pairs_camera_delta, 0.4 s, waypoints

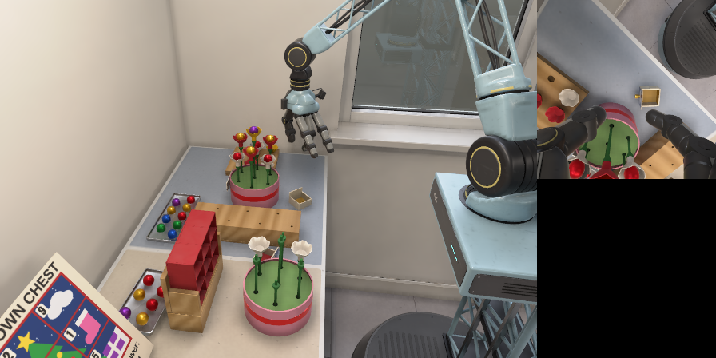R 98 -125 1280, 1 86 51, 52 43 -74, 52, tips 0 -39 176, 30 124 157, 0 36 178, -30 124 157. Base. Camera 786, 0 -84 -54

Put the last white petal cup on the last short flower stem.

position x=-48 y=-2 z=+104 rotation rx=+0.4 ry=-9.8 rz=-6.5 thumb thumb_x=+0 thumb_y=+0 thumb_z=+0 index index_x=+0 index_y=+0 index_z=+0 middle middle_x=+0 middle_y=+0 middle_z=+0 ring ring_x=+0 ring_y=+0 ring_z=-1 | base forward=+0 left=+0 turn_left=+0.0
